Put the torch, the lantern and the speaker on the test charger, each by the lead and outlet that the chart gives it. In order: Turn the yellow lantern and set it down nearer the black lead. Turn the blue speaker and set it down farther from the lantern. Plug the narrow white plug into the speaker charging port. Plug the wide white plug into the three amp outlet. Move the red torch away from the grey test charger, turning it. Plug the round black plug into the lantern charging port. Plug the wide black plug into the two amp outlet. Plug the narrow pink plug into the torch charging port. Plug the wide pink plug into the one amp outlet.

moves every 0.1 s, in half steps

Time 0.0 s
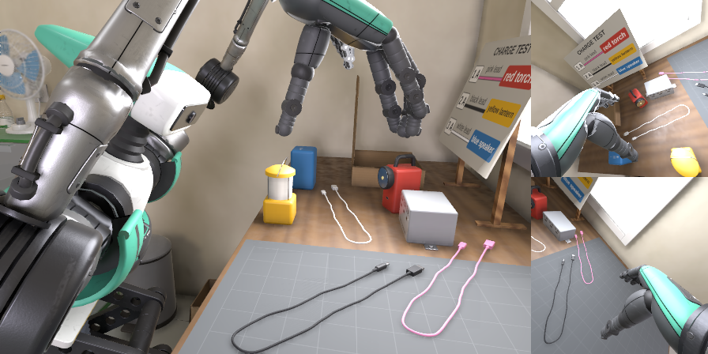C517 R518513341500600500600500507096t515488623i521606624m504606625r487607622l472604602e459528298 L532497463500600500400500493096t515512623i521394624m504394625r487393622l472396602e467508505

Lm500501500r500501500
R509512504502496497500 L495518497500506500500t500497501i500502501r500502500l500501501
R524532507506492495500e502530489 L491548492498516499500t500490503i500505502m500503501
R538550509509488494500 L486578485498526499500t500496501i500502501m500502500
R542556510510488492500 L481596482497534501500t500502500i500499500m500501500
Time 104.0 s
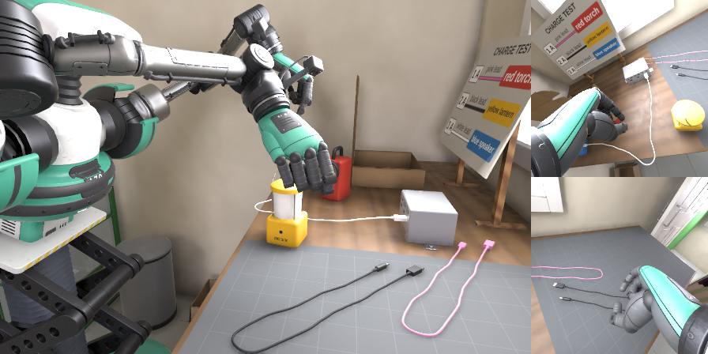C517 R519545381528595509533499406011t517528607i517566608m506543575r490540566l479539560e433497345 L515525459493599492400493500000t515463625i516443626m506456574r490460566l479461559e456502534

R520522506500494500500
R544546513501490503500
R567568519501484506500
R579574526501480506500
R584578529501478503500
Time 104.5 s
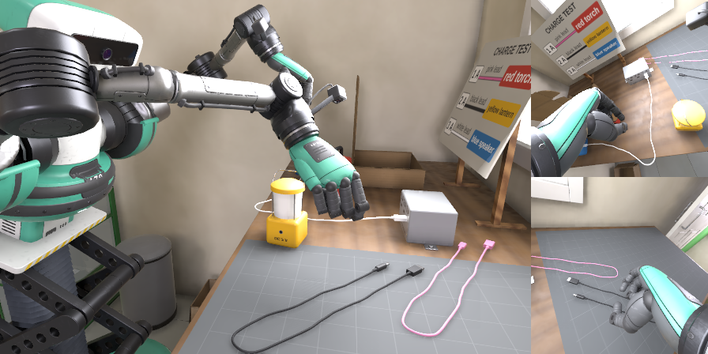C517 R533558386523596513544502410011t517528607i517566608m506543575r490540566l479539560e441503350 L515525459493599492400493500000t515463625i516443626m506456574r490460566l479461559e456502534

R580578528502478501500
R565572523500482500500
R547564516500486500500
R528550509
R514536505501496498500
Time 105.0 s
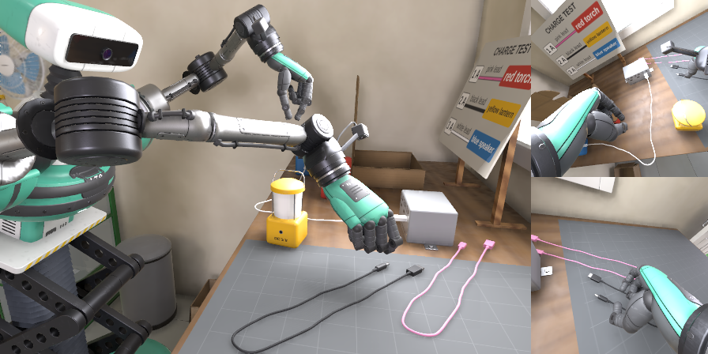C517 R546575390520597516555503416011t517528607i517566608m506543575r490540566l479539560e449515360 L515525459493599492400493500000t515463625i516443626m506456574r490460566l479461559e456502534

R504518501
R500506500
hold
hold
R505506503
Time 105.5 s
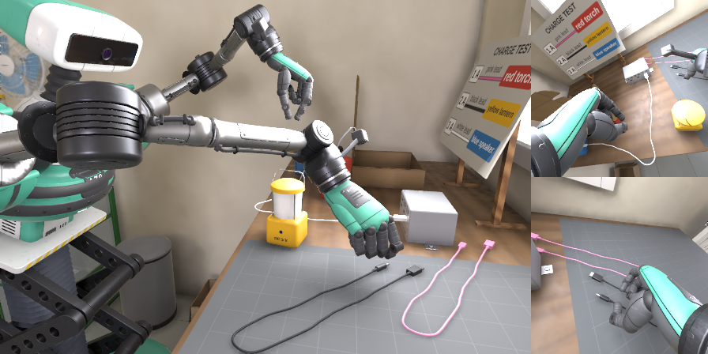C517 R546576390520597516555503417011t517528607i517566608m506543575r490540566l479539560e450516360 L515525459493599492400493500000t515463625i516443626m506456574r490460566l479461559e456502534

R511514505
R516524509
R518530510
R513534509
R508534506498502499500
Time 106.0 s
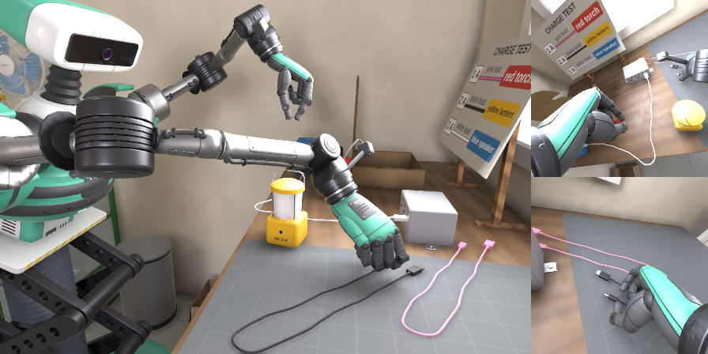C517 R550583392520597516555503417011t517528607i517566608m506543575r490540566l479539560e452521365 L515525459493599492400493500000t515463625i516443626m506456574r490460566l479461559e456502534

R503530502
R502522501
R501514498
R500510500
hold
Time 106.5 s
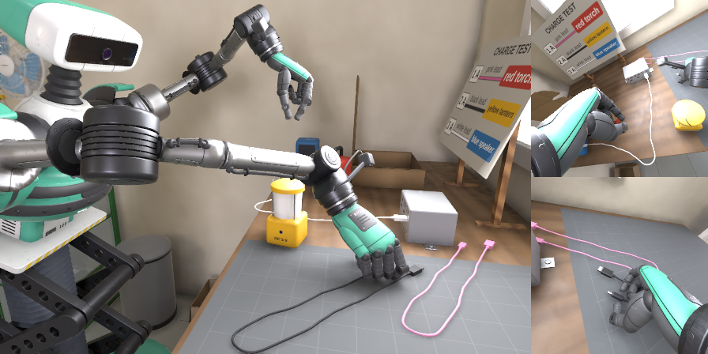C517 R550588392521597515554502416011t517528606i517565608m506543575r490540566l479539560e453523366 L515525459493599492400493500000t515463625i516443626m506456574r490460566l479461559e456502534

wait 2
R497504501
Rt500503500i500497500
Rt500505500i500495500
R498504499
Ri501495500
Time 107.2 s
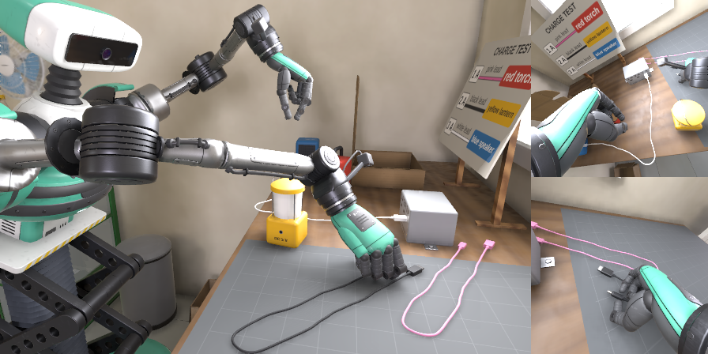C517 R550588392521597515554502416007t518531606i518562608m506543575r490540566l479539560e453523366 L515525459493599492400493500000t515463625i516443626m506456574r490460566l479461559e456502534

Ri501495500
Rt500502500
Rt500502500i500496500
Rt500503500i500496500
Rt500499500i500499500l500500499
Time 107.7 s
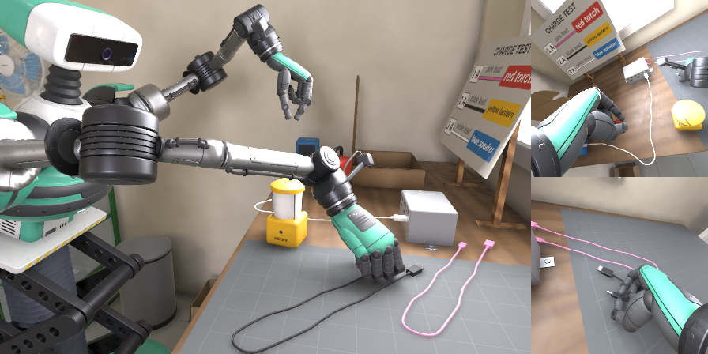C517 R550588392521597515554502416001t518534606i519556608m506543575r490540566l479539560e453523366 L515525459493599492400493500000t515463625i516443626m506456574r490460566l479461559e456502534

Rt500502499i500498499m500500497r500500498l500500498
Rt500502498r500500497l500500497
R497498501t500504499i500497499m500500497
R497492501m500500497r500500497l501500498
R500486500i501496499m500500497r500500497l501501498
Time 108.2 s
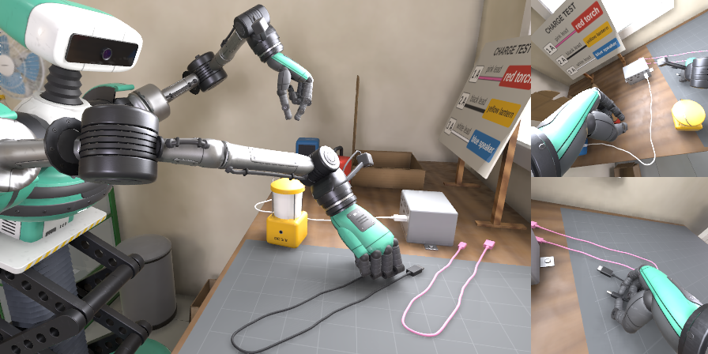C517 R550588392521597515554502416000t518535606i519556608m506544571r491540563l479539557e453523366 L515525459493599492400493500000t515463625i516443626m506456574r490460566l479461559e456502534

R500480500t500502500i500497499m500500497l500500498
R500476500m500500497r499501498l500500498
R498476499t500502499l500500499
R498476499m500501500
R500476500m500500501r500501500
